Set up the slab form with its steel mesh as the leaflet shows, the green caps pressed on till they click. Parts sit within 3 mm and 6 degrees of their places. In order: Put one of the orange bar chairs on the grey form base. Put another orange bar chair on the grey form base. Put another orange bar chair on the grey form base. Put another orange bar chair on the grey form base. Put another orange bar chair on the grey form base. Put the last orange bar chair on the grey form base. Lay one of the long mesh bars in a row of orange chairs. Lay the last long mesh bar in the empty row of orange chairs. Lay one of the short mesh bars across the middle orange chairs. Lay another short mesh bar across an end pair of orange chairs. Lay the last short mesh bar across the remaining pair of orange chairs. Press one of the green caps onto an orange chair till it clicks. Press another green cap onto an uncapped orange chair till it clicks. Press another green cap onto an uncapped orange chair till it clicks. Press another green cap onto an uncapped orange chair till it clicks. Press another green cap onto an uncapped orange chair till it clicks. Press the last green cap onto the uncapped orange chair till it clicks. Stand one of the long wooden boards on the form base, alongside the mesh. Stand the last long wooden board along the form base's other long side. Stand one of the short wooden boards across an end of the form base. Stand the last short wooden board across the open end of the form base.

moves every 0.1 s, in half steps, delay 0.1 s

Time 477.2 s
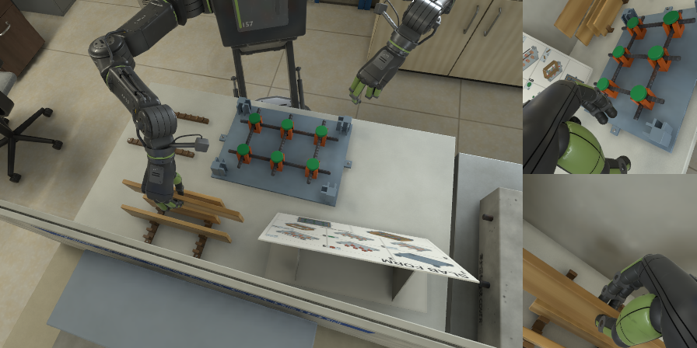C563 R432684326502600507473507404007t515534624i523557626m506556625r490542556l478541551e389642406 L555682400501600501581499559049t515485624i524421625m506422625r490460566l478460560e612661471

R571496583511500498500
R571496583511500498500
R572496584510500497500
R574498586508500499500e521488491
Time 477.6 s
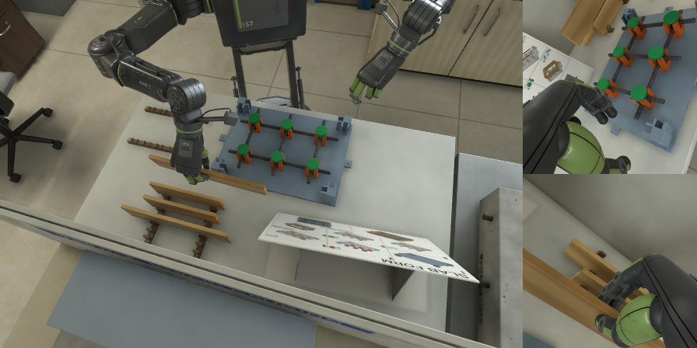C563 R447683344504599514473514405007t515534624i523557626m506556625r490542556l478541551e390641406 L555682400501600501581499559049t515485624i524421625m506422625r490460566l478460560e612661471

R572500584508500499500e528486488
R571500583510500497500
R571502583510500497500
R571502583511500498500
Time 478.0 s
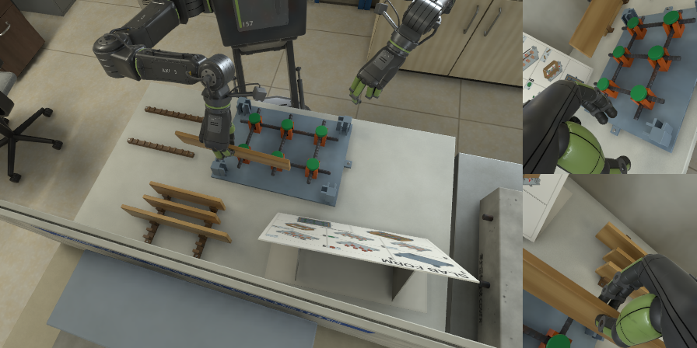C563 R463684362505598519473520406007t515534624i523557626m506556625r490542556l478541551e395639404 L555682400500600501581499559049t515485624i524421625m506422625r490460566l478460560e612661471

R570502580511500498500
R570504580510500497500
R571506583510500497500e558494485
R571506583508500499500e560480489
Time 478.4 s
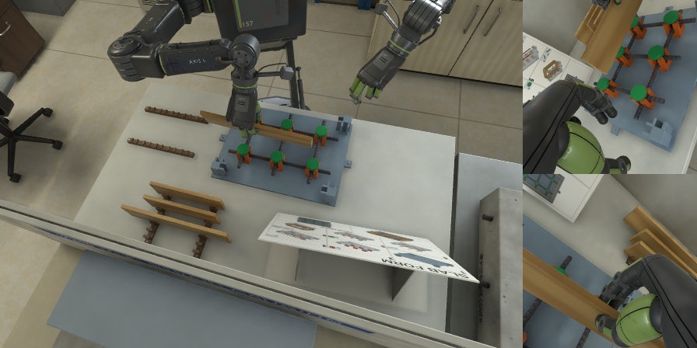C563 R479685379507596526473527408007t515534624i523557626m506556625r490542556l478541551e405639400 L555682400500600501581499559049t515485624i524421625m506422625r490460566l478460560e612661471

R569508582508500499500e565474493
R569514582510500497500e566484494
R565518577510500497500
R557524568510500497500t501514496i499493497m499491496r500501499l500501500
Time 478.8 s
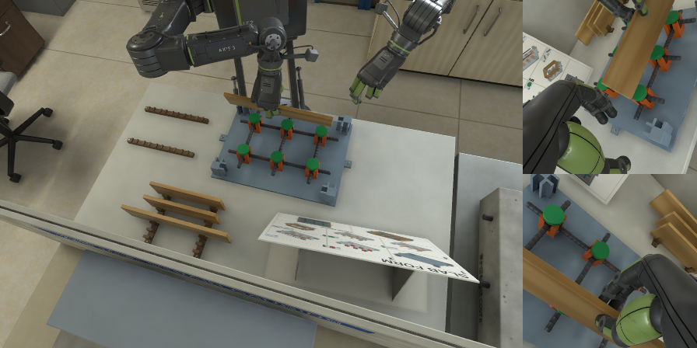C563 R495688397508594532474533409007t515534624i523557626m506556625r490542556l478541551e419635399 L555682400500600500581499559049t515485624i524421625m506422625r490460566l478460560e612660471

R541528549507500497500
R523528529507500497500
R508518513
hold
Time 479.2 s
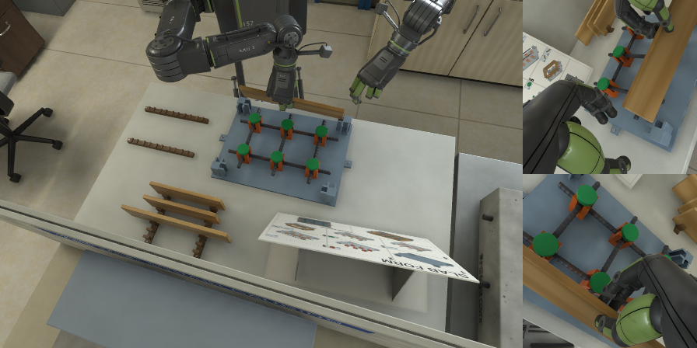C563 R503694406509592537474538411007t515533624i524556625m506555625r490543556l478542551e429639398 L555682400500600501581499559049t515485624i524421625m506422625r490460566l478460560e612661470

hold
hold
R500504500504496498500
R500512497508492496500
